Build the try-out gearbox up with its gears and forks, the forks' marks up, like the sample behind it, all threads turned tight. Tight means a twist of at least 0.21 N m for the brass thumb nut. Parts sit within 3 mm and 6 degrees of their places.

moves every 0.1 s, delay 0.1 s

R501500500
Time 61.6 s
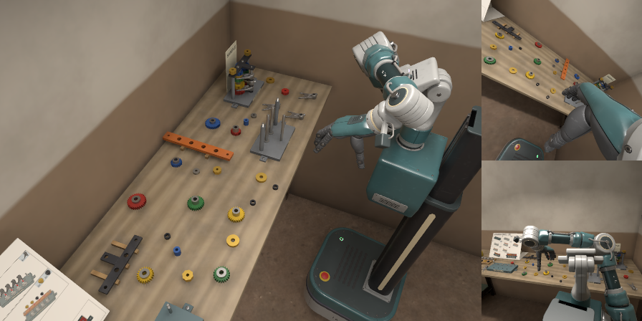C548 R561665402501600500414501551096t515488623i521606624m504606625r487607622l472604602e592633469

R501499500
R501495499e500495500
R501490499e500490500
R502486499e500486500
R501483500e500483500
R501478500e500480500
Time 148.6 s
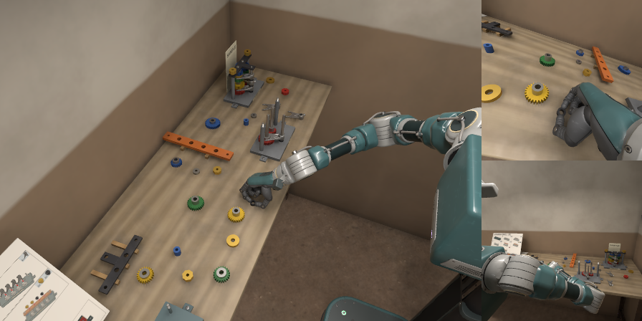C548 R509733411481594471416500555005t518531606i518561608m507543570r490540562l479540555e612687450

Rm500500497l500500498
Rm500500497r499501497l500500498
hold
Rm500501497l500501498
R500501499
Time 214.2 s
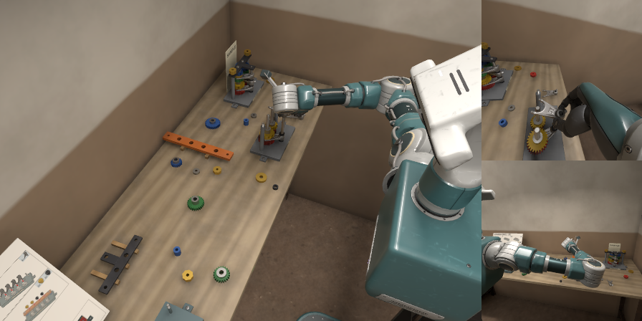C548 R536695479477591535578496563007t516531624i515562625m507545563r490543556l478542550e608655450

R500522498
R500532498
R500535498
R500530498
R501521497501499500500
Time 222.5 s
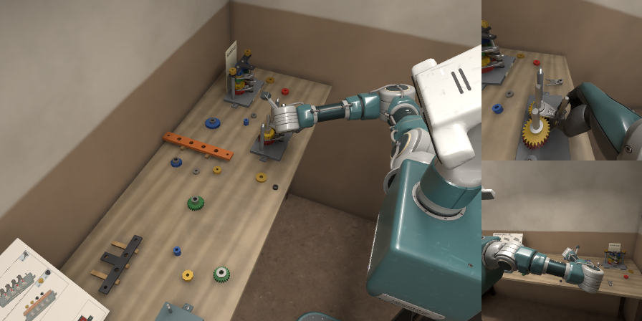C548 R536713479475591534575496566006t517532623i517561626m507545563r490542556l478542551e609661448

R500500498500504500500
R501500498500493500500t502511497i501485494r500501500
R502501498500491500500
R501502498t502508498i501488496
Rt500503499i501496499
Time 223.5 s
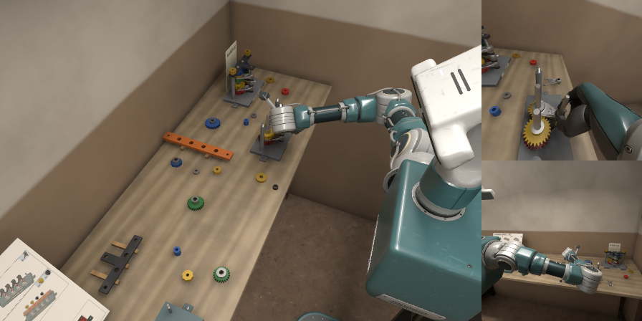C548 R535714479477591534577496563009t516531624i517564626m507545563r490542556l478542551e608663447

Rt499493500i499507499m500499506r500499502l501497503
Rt499496500i498506499r500499506l501497504
Rt500498501i499502500m499500506r500499504l501499505
Ri499500500m499500505r500500503l500500503
Rm500500504r500500502l500500502
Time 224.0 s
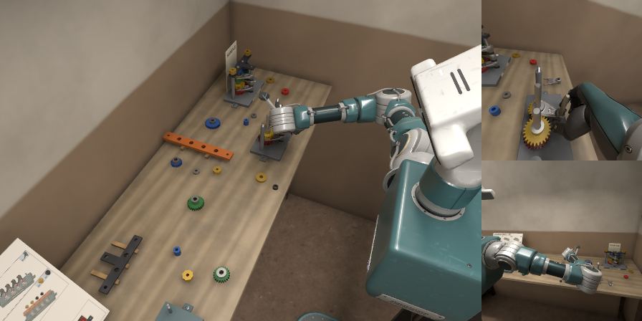C548 R535714479477591534577496563019t515524624i515571625m507544569r490541561l479539555e608663447

Rm500500502r500500502l500500502
Ri500499500m500500502r500500502
Rr500500502l501500502
R501498499r500500502
R501489499e501492503
R500479498l500500501e501489504
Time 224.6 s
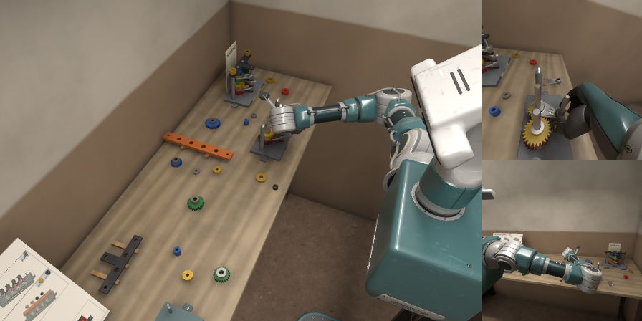C548 R536714479477591534577496563018t515524625i515571625m506544574r490541565l479539559e608663447

R500469498e501487504
R500465498e501487504
R501468499
R501476499
R501487499
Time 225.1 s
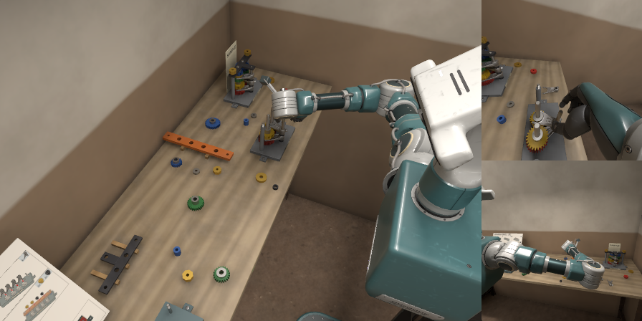C548 R536698479477591534577496563018t515524625i515571625m506544574r490541565l479539560e609657449

hold
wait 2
Rt500499500i500502500
Rt500491501i499510502
Rt500479501i499523501
Rt500473500i500526499
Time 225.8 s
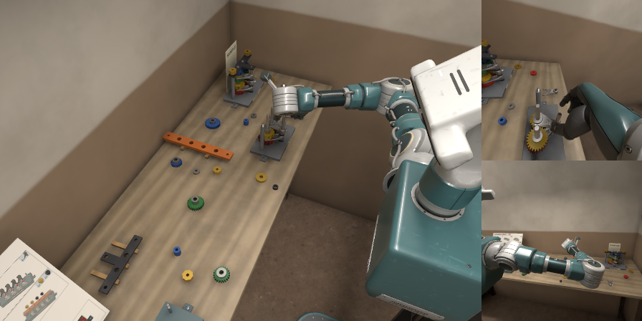C548 R536697479477591534577496563027t515518625i515578627m506544574r490541565l479539560e609656450

Rt500474497i501523496
Ri501513497
Rt500492498
hold
hold
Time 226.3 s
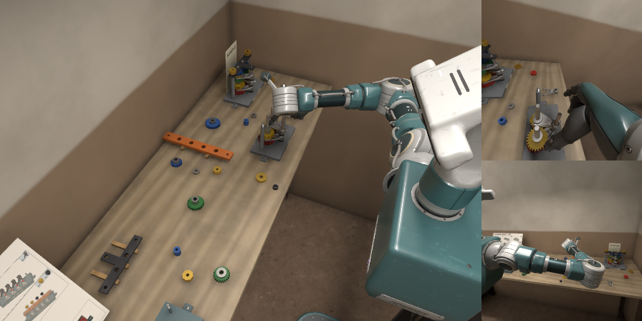C548 R536697479477591534577496563071t515488623i515605624m506544574r490541565l479539560e609656450

hold
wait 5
R499492492500497500500t500501501i499494502
R496487482500492500500t500507502i499487502
R492489466500484500500t500512501i500484498
R489497452499477499500t500513501i500489496
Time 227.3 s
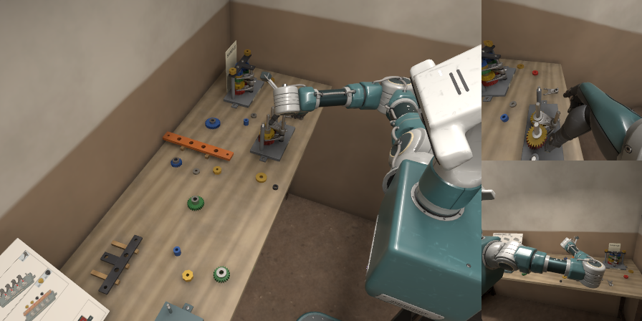C548 R535694476475591533574496567066t515490624i515599626m506544574r490541565l479539560e609654450

R486502445499473499500t500509499i500491489
R482505443499472499500t500507496i501489485
R479509443498471499500t500508489i501489487
R476512445498471499500t501511483i502490493e491514498
R473516447499471499500t501510486i501491499e487519496
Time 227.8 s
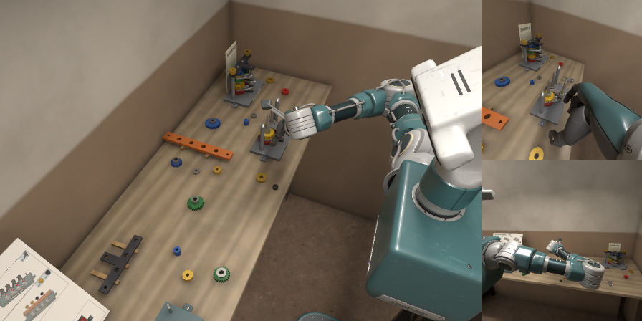C548 R526695448465592516535497593037t515508621i516577609m506544574r490541565l479539560e609657449

R470519449499472499500t501511492i501495500e483524494
R467524453499473498500t501510497i500496500
R465528457499474498500t500503499
R465529461499476499500t500500499i501496498m500500498r500500499l500500499
R467528465500478500500t500499500i500499500m500499500r500499501l501500500
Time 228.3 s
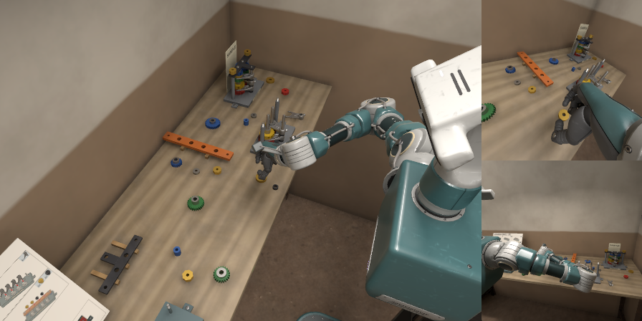C548 R510707422465593496486499599017t517523606i517568608m506544574r490541565l479539560e598671445

R472524471500481500500t501503500m500500501
R478519477500485499500t501504501m500500501r500500501e487509495
R485513485500490499500t500501500i500499500
R491508491500495500500t500503499i501496498m500500498r500500498l500500499
R497504495t500502500i500501500m500501500r500500499l499500500
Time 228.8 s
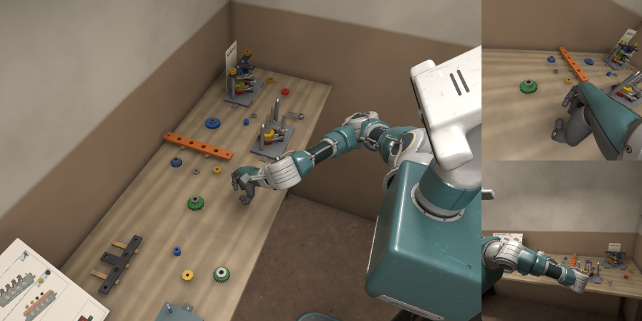C548 R496718408469594485456500590015t517525606i517567608m506543574r490540566l479539560e590680441

R500501497500499500500i500502500m500500501r500500501
Rm500500501r500500501
Rl501500500
hold
B494494500
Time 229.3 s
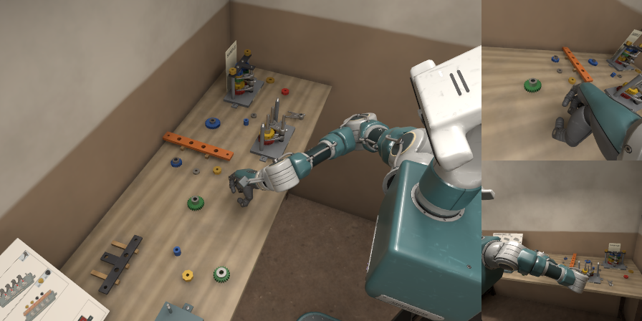C548 R495719407470594485454500589013t517527606i518567607m506543574r490540566l479539560e589680440

B485483499
B473471498
B465462497
B461458497
B461458497
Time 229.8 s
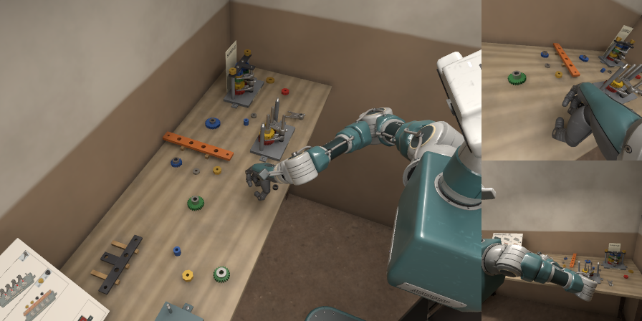C548 R512719415469594485455500589013t517527606i518567607m506543574r490540566l479539560e603680446

R498500498500500500500 B465462498
R497500497 B473470499
B483481499
hold
hold
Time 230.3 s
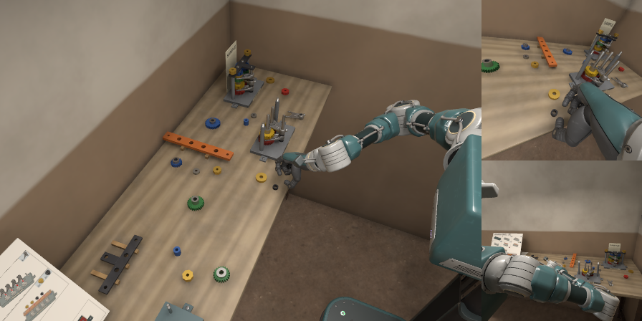C548 R532719425469594485455500589013t517527606i518567607m506543574r490540566l479539560e625681456

hold
hold
hold
hold
hold
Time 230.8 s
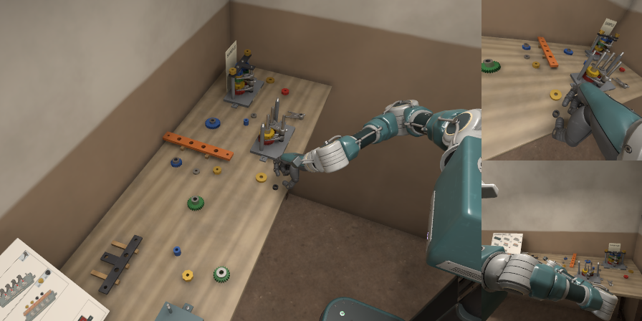C548 R531719424469594485455500589013t517527606i518567607m506543574r490540566l479539560e625680456

hold
hold
hold
R501498499
R501493499
R500489498
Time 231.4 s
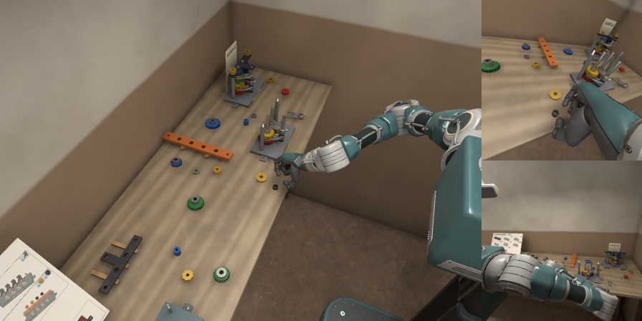C548 R531719424469594485455500589013t517527606i518567607m506543574r490540566l479539560e625680456

R500500498
R499515498
R500519498
R500513498
R500506499
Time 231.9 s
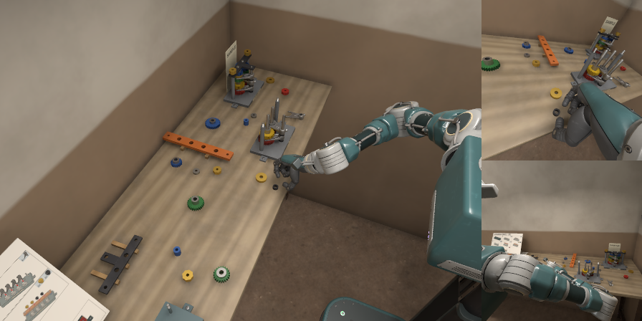C548 R531722424469594485455500589013t517527606i518567607m506543574r490540566l479539560e626682455

R500503498
R501502498
R501502499
hold
hold
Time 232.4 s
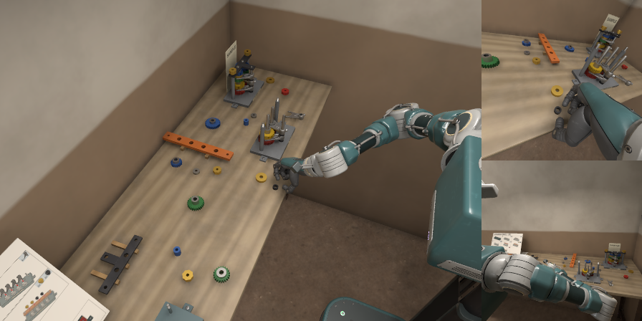C548 R531724423469594485455500589013t517527606i518567607m506543574r490540566l479539560e626682455

hold
R495508503
R489516507
R491518506
R496513502
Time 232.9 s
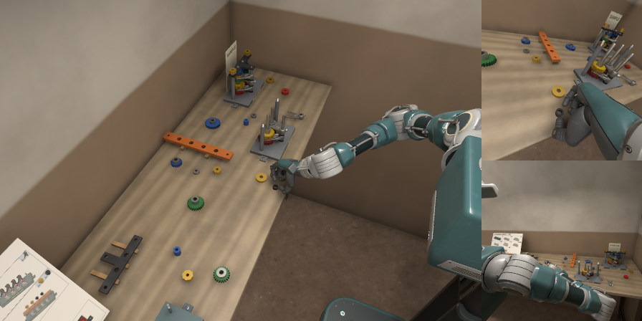C548 R528729426469594485455500589013t517527606i518567607m506543574r490540566l479539560e625683454

R500507500
hold
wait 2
R500501499
R500503499
R500505498
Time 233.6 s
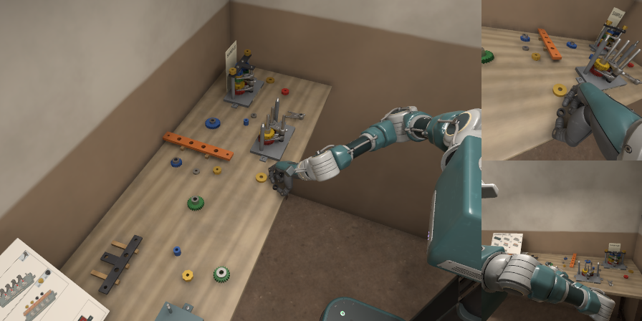C548 R527732426469594485455500589013t517527606i518567607m506543574r490540566l479539560e625685453

R500505498e499498501
R500499499e501499501
Rt500499501
hold
hold
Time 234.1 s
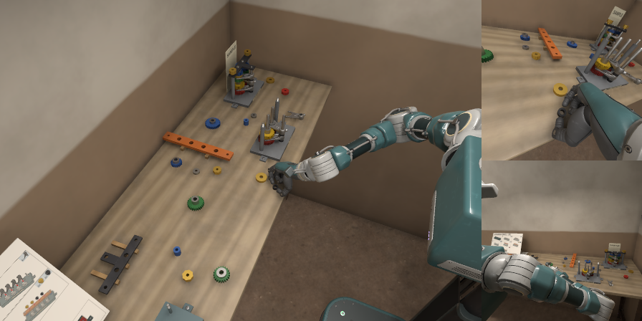C548 R527733426469594485455500589013t517527606i518567607m506543574r490540566l479539560e625685453

hold
R501500498
Rt500501500
Rt500505500i500496501
hold
Ri500495500
Ri501495500
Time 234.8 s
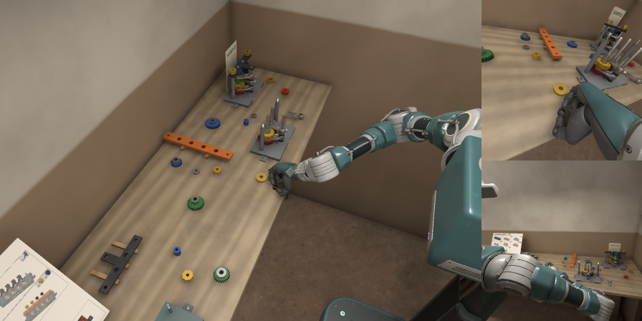C548 R527733426469594485455500589008t517531606i518564608m506543574r490540566l479539560e625685453

Rt500501500i501495500
Rt500498499i500499499
Rt500501499i500498498m500500499r500500499l500500499
Rt501504498i501496497m500500497r500500497l500500497
Rt501504498i501497498
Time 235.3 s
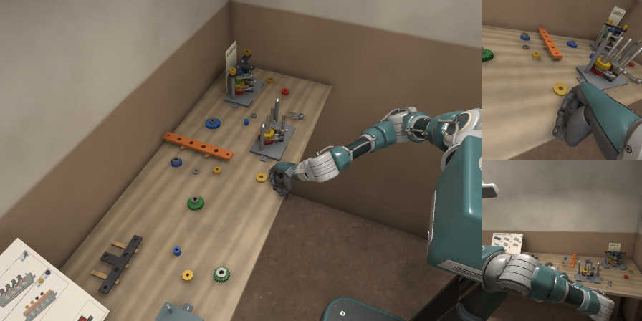C548 R527733426469594485455500589006t517531606i518561607m506543574r490540566l479539559e625685453

Rt500502499i500497499m500500497r500500497l501500497
Rm500500497r500500497
Rm500500497r500500497l500500498
Rm500500497l500501498
hold
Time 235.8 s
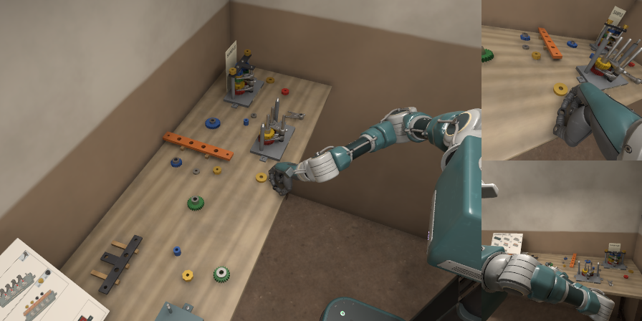C548 R527733426469594485455500589005t518532606i518561608m506543568r490540560l479540554e625685453

Rm500501498r500501499l500501499
R500492499
R501480499
R501466502r499501499
R501456506500502499500
R503455517500506499500
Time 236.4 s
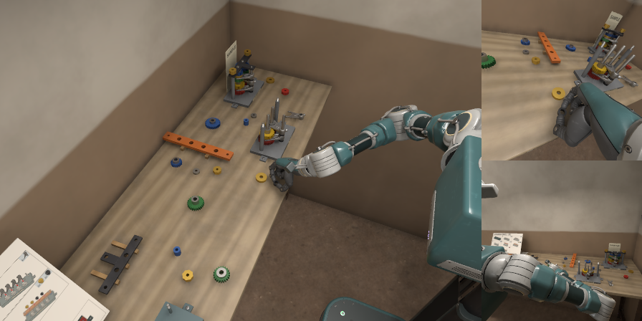C548 R527725427469594485455500590006t518532606i518561608m506544566r490541559l479541554e625683454

R505458531500511500500i501496499e502478514
R508464543500514500500e507475515
R509468550500516500500
R509471553500518500500
R508471553500518500500
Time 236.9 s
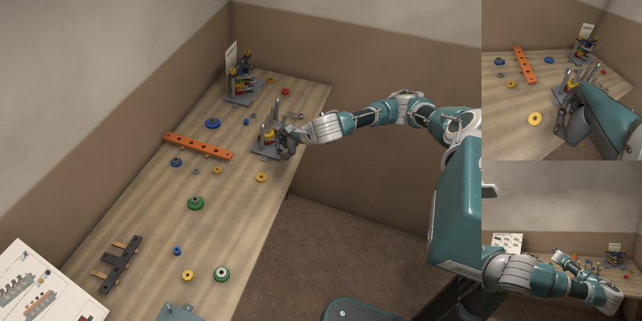C548 R530705445467594491474500597005t518532606i518561608m506544566r490541559l478541553e626673461

R508473551500517500500
R508475549501517500500
R507481543501515500500e501487505
R506489535500512500500
R504498523500508500500
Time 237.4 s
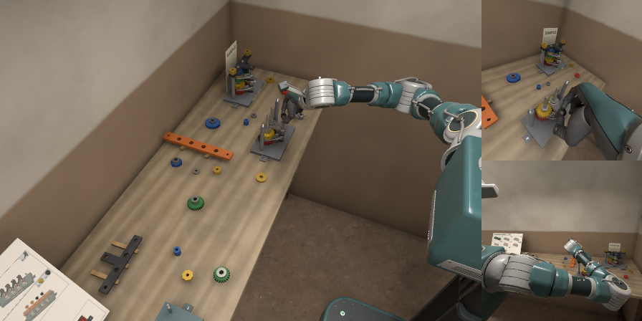C548 R534692472466594501504500600005t518532606i518561608m506544566r490541559l478541553e628665464

R502505510501504500500
R501507501
R500506498
R500504498
R501503499
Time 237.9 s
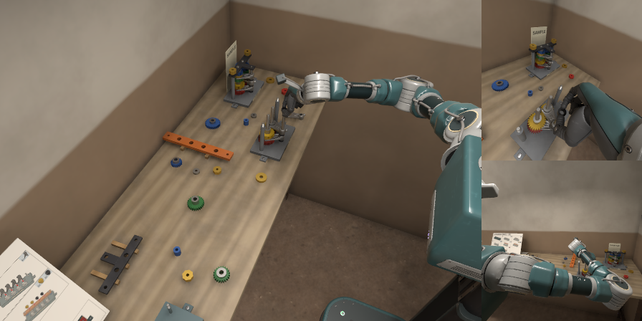C548 R535694479466594504512500599005t518532606i518561608m506544566r490541559l478541553e629665464

R501503499
R501502499
R500501498
R500500498
R500500498
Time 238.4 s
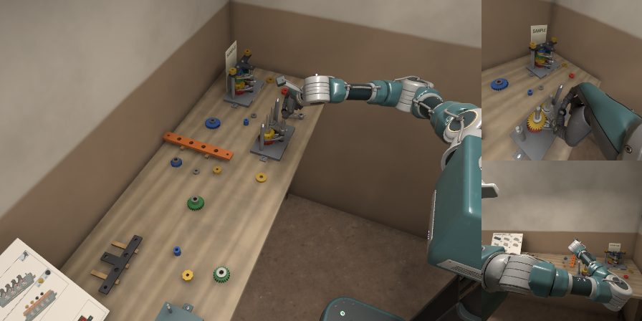C548 R535696479466594504512500599005t518532606i518561608m506544566r490541559l478541553e629665464

hold
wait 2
R501500499
R502502499
R503504500
R503504500
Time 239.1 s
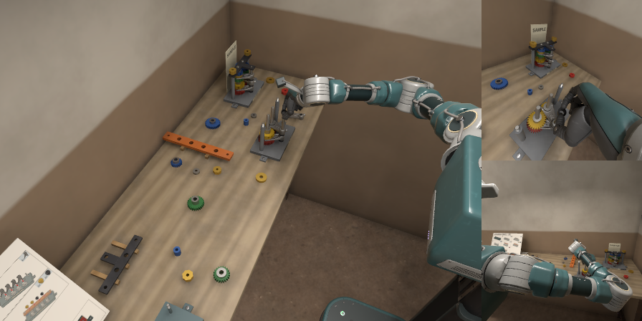C548 R535697479466594504512500599005t518532606i518561608m506544566r490541559l478541553e629665464

R502504500
R501503499
R501503499
R500502499
R500502499
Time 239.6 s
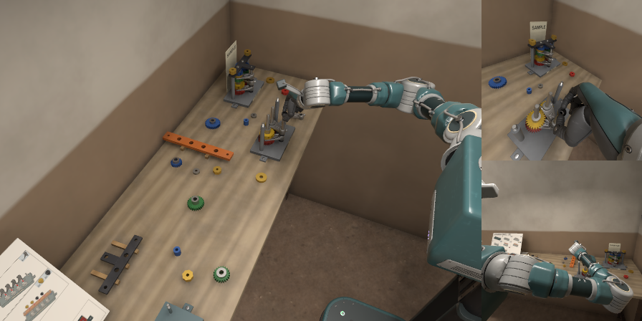C548 R536699479466594504512500599005t518532606i518561608m506544566r490541559l478541553e630665464

R500502498
R501502498
R501503498
R501503499t500501500i500496498
hold
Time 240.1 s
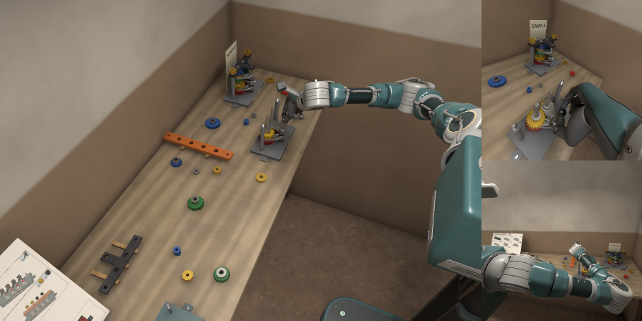C548 R536701479466594504512500599005t518532606i518561608m506544566r490541559l478541553e631666464

hold
R500500498
R500507498
R500515498
R500521498
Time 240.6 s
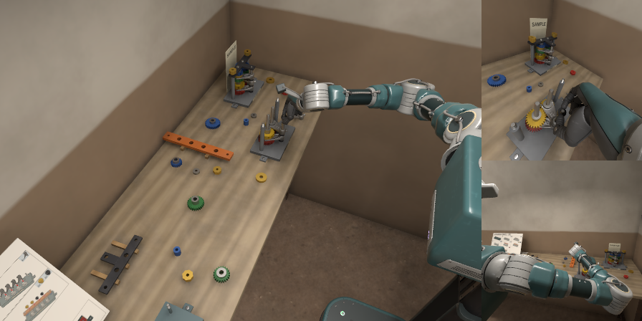C548 R535703479466594504512500599006t518532607i518561608m506544566r490541559l478541553e631667463

R500523498
R501520498
R500515499
R500511499
R500508498i500497498e500500500
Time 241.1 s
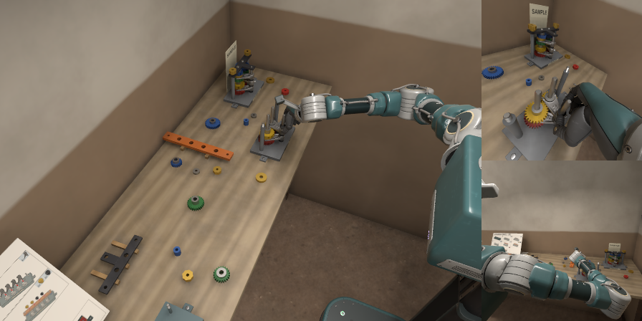C548 R535713479466594504512500599006t518532607i518561608m506544566r490541559l478541553e631670462

Rt500501500i500499500
Rt500499500i500501500
Rt500498500i500501500
Rt500497501i500502500
Rt500497500i500502500
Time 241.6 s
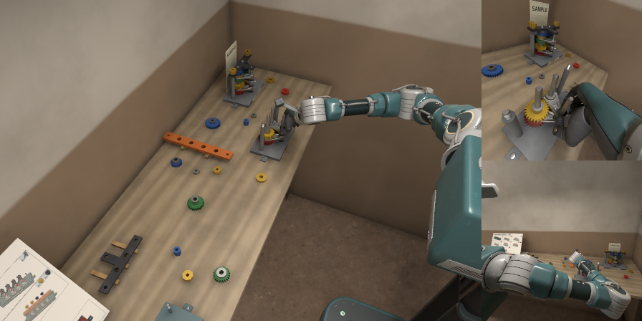C548 R535715479466594504512500599008t518530607i518563608m506544566r490541559l478541553e631670462

R501499499t500496500i500505500m500500501r500500501l500500501
Rt500498499m500499504r500499503l500500502
Ri499502500m500500505r500498503l500500503
Rm500500505r500498503l500500502
Rm500500504r500500502l500500502
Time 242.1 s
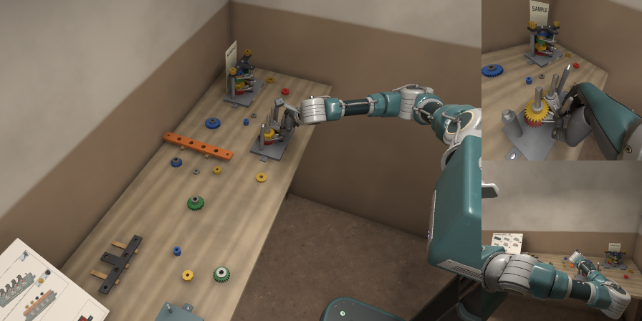C548 R535715479466594504512500599014t518527606i517567608m506544570r490540562l478541556e631670462

Rt499500500r500500502
Rr500500502l500500501
Rm500500501r500500502l501500501
hold
R500497499t500497500i500502499r500501501
R501487499t499492501i499508499l500499501
R501474499t499492501
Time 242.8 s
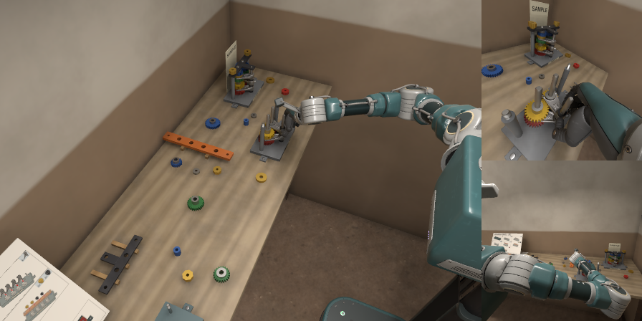C548 R535715479466594504512500599014t517526606i517568608m506544574r490540565l479541558e631670462

R501461498t499495500
R499455496500499500500
R496462485500492498500l501499501
R491473472500484497500
R487486461500477496500e496494503
